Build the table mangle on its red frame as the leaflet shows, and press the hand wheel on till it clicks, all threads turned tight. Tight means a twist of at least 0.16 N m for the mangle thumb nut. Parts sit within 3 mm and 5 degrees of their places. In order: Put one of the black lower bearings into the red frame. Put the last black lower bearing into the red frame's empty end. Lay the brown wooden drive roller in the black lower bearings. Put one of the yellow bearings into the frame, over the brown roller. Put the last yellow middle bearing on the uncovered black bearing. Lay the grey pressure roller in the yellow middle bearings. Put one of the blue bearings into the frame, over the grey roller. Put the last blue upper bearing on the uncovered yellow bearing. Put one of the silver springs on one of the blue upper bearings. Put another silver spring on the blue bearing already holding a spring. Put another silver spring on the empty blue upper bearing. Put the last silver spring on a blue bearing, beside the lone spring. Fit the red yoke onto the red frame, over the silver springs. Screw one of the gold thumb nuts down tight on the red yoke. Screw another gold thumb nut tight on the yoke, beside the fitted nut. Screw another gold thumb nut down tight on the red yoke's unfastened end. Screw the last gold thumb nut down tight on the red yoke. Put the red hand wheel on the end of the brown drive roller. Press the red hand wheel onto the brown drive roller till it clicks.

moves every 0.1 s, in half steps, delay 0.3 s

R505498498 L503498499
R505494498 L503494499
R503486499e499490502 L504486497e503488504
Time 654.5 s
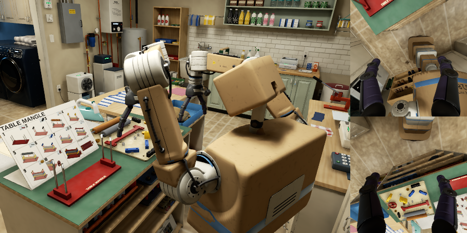C522 R524601514500600500421500438126t500426646i500574647e576542488 L471592453500600500579500561126t500575646i500426647e486529397

R503476499e501476503 L505474498e501474503
R505464498e501464503 L505462498e500464504
R505452498e499460497 L503452499e506458506
R503444499e496458491 L503444499e514454508
R503448499e495460493 L504446500e514456508
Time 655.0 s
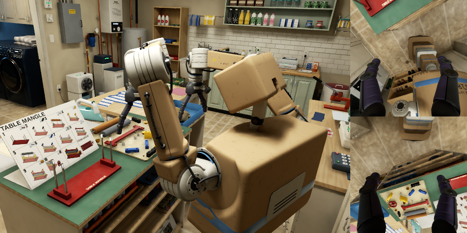C522 R524596514501600500421500438126t500426646i500574647e576537488 L471587453500600500579500561126t500575646i500426647e487524397

R504452497e497460498 L503452499e506458506
R505458498e497462501 L503458499e500460504
R504458500e497462501 L503458499e502460505
R503456499e497460501 L504454500e503458506
R503456499e497460501 L505454498e502458505
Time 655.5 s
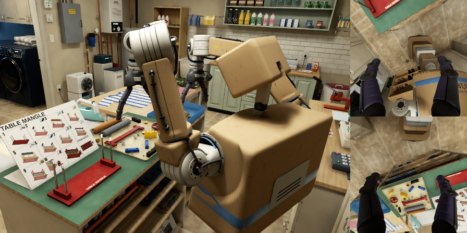C522 R524584514500600500421500438126t500426646i500574647e576527486 L471575453500600500579500561126t500575646i500426647e489514397

R505460498e498462503 L504458497e498460503
R505456498e497462501 L503456499e502460505
R503456499e497460501 L503456499e502458505
R503456499e497460501 L503456499e503458504
R505458498e498462503 L503458499e501460503
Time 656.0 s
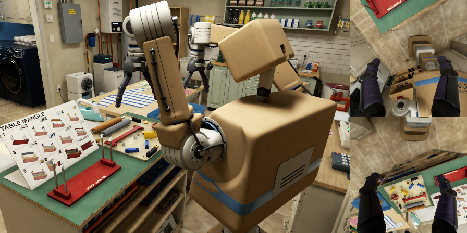C522 R524572514500600500421500438126t500426646i500574647e576514486 L471563453500600500579500561126t500575646i500426647e490500397

R505456498e499460502 L504456500e500458504
R505458498e498460503 L505456498e500458504
R503462499e499462506 L505460498e496460503
R503470499e500462512 L503468499e488462500
R505484498e499478511 L503482499e490478501
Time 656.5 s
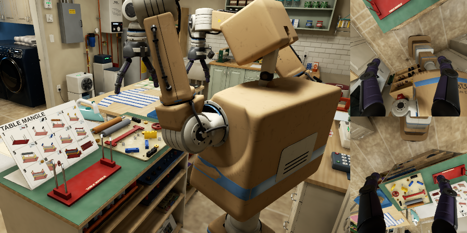C522 R524560514500600500421500438126t500426646i500574647e577502486 L471551453500600500579500561126t500575646i500426647e490489397

Le499494502
hold
hold
hold
hold
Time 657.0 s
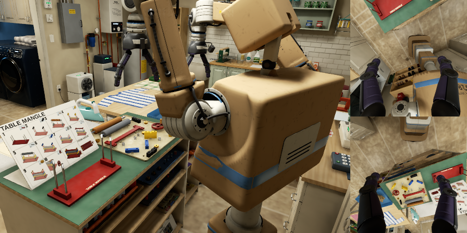C522 R524557514501600500421500438126t500426646i500574647e577496488 L471548453500600500579500561126t500575646i500426647e488483396

R511510501500488500500t500510500i500490500
R517526503500476500500t500512500i500488500
R521536503500468500500t500511500i500489500 L504498500
R524538502499464502500t500508499i500490499
R526540503499464502500t500506500i500491500e534498542
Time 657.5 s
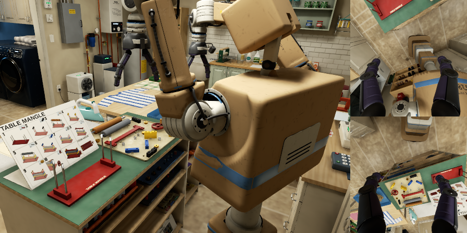C522 R525559514501600500425500434120t500432647i500568647e578496489 L471547452500600500579500561126t500575646i500426647e489483396

R526542503500462500500t500505500i500496500e530500537
R525540500500462500500t500500501i500499500e521506532
R522540501500464500500t500505501i500485500
R523540504500464500500t500501500i500498500
R523540504500462500500t500502499i500499500
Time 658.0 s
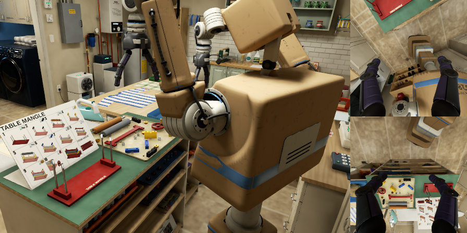C522 R531570515501600500451500413095t500444646i500555647e587496501 L471547453500600500579500561126t500575646i500426647e489483396

R524540502500462500500t500501499i500506500
R524540502502464501500
R524542502501464503500
R524542502499462502500
R521540503500462500500
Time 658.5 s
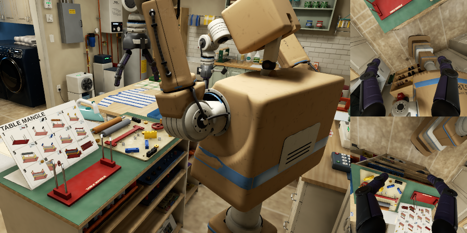C522 R536582516501600500485500401089t500446646i500552647e592498508 L471547453500600500579500561126t500575646i500426647e489483396

R521540503500464500500
R522542501500464500500
R524540502500462500500
R524540502500462500500e502526529
R524540502500464500500e503530531
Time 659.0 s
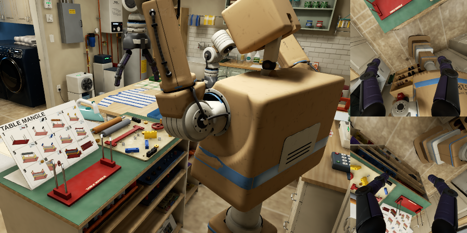C522 R542594517500600500520500402090t500447646i500553647e595501514 L471547453500600500579500561126t500575646i500426647e489483396

R521542503500464500500
R521542503502462501500e501526523
R522540501502462501500e503532527
R522540501500464500500e503532524
R524542502500462500500e503536527
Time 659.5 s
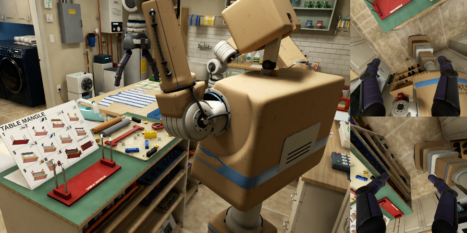C522 R547606518500600500552500415090t500447646i500553647e596507521 L471547453500600500579500561126t500575646i500426647e489483396

R521540503500462500500e503536527
R522540501500464500500e504534523
R522540501502464501500e505540523
R522540501502462501500e506540522
R521542503500462500500e504534518
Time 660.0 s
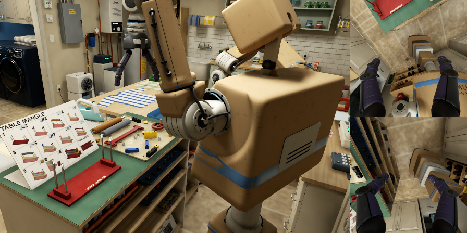C522 R553618519500600499579500439090t500447646i500553647e598516528 L471547453500600500579500561126t500575646i500426647e489483396

R521542503500464500500e505540519
R521540503502464501500e507542520
R522542501502462501500e508542518
R521540503500462500500e511544517
R522540501500464500500e512542516
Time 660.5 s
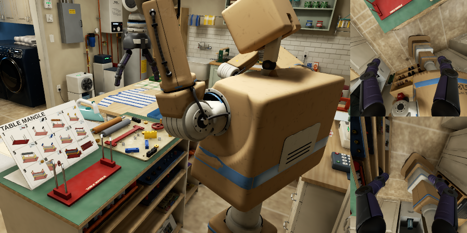C522 R559631520500600500596500473090t500447646i500553647e600528535 L471547453500600500579500561126t500575646i500426647e489483396

R521540503502464501500e511540513
R518534501502468501500e512540511
R513524501500476500500e511532509
R509512500500488500500
hold
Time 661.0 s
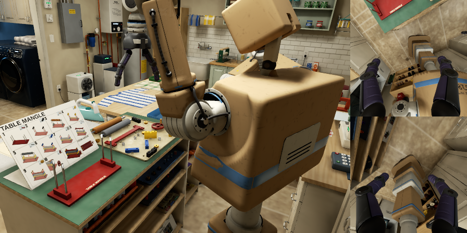C522 R564641521500600500600500504090t500447646i500553647e603537538 L471547453500600500579500561126t500575646i500426647e489483396

R502498497
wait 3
R500496496
R500494496
hold
hold
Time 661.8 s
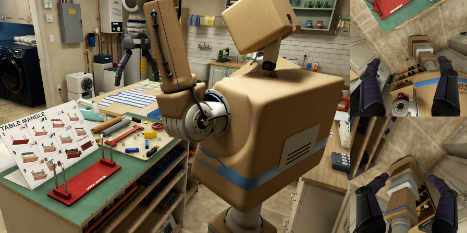C522 R565644521500600500599500512090t500447646i500553647e604541539 L471547453500600500579500561126t500575646i500426647e489484396

hold
B501499502
B503496509
B507492519
B511488529
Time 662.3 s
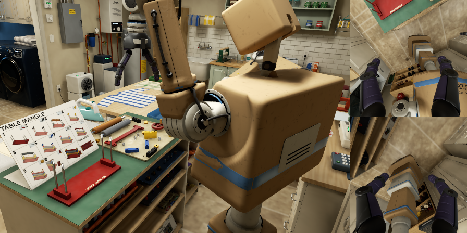C522 R565644521500600500599500512090t500447646i500553647e604541539 L471547453500600500579500561126t500575646i500426647e489484396

B515484538
B519480548
B523477557
B525474563
B527472568
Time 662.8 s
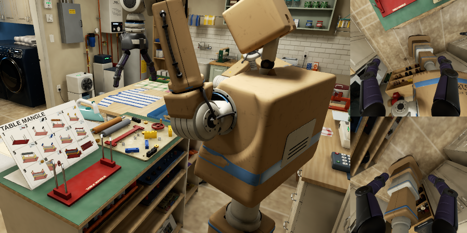C522 R556644528500600500598500522090t500447646i500553647e595541548 L470547451500600500573500569126t500575646i500426647e493484397

B530471573
B531470576
B532467581
B532467580
B533467581
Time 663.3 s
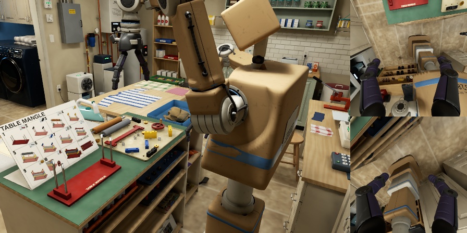C522 R531644543500600500589500545090t500447646i500553647e566541570 L467547446500600500553500585126t500575646i500426647e502484399

B533468580
B531470576
B528472570
B526473566
B524476559
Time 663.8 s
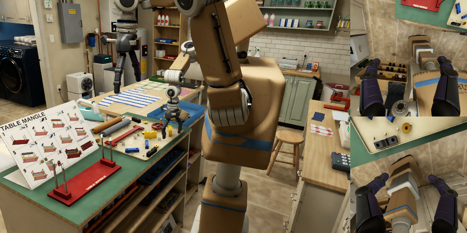C522 R498644551500600500572500570090t500447646i500553647e522541588 L465547440500600500525500597126t500575646i500426647e513484404

B521478553
B517482544
B513486533
B510490524
B505494514
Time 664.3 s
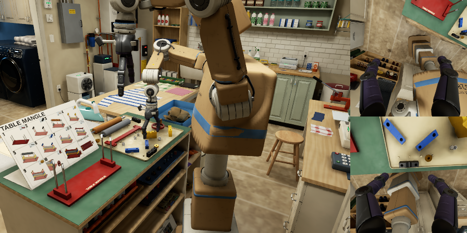C522 R471644550500600500553500585090t500447646i500553647e482541591 L465547434500600500502500600126t500575646i500426647e521484412

hold
hold
hold
hold
hold
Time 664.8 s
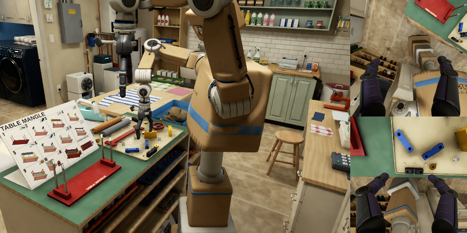C522 R466644549500600500549500587090t500447646i500553647e474541591 L466547433500600500497500600126t500575646i500426647e523484413

hold
hold
hold
hold
hold
